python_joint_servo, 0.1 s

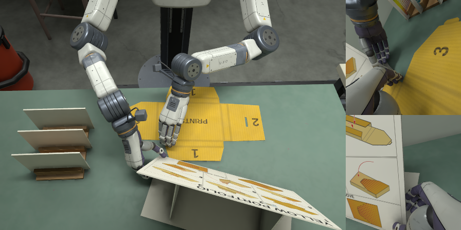R joints 66 21 -49 56 63 -58 60, 774 -105 49, 4 73 -69, 92 -30 -26, 32, tips 15 23 125, 21 71 125, 4 70 125, -12 71 122, -27 73 109. L joints 68 8 -68 79 37 -75 25, 639 -59 13, 13 17 -98, -82 58 -1, 96, tips 15 12 123, 21 -106 124, 3 -106 125, -13 -107 121, -28 -104 102. Torso joints 564. Camera 1067 -108 832, -50 5 -86, 5 100 3
right.servo_j([1.151, 0.369, -0.847, 0.982, 1.097, -1.005, 1.042])
right.gripper.move(0.032)
right.move_thumb(0.015, 0.023, 0.125)
right.move_index(0.021, 0.071, 0.125)
right.move_middle(0.004, 0.070, 0.125)
right.move_ring(-0.012, 0.071, 0.122)
right.move_little(-0.027, 0.073, 0.109)
left.servo_j([1.179, 0.139, -1.187, 1.384, 0.646, -1.301, 0.445])
left.gripper.move(0.096)
left.move_thumb(0.015, 0.012, 0.123)
left.move_index(0.021, -0.106, 0.124)
left.move_middle(0.003, -0.106, 0.125)
left.move_ring(-0.013, -0.107, 0.121)
left.move_little(-0.028, -0.104, 0.102)
torso.move(0.564)

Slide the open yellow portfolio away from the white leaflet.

right.servo_j([1.156, 0.361, -0.845, 0.960, 1.103, -1.001, 1.028])
right.gripper.move(0.033)
right.move_ring(-0.012, 0.070, 0.122)
left.servo_j([1.177, 0.125, -1.193, 1.344, 0.670, -1.307, 0.424])
left.move_thumb(0.016, 0.012, 0.123)
left.move_middle(0.007, -0.107, 0.127)
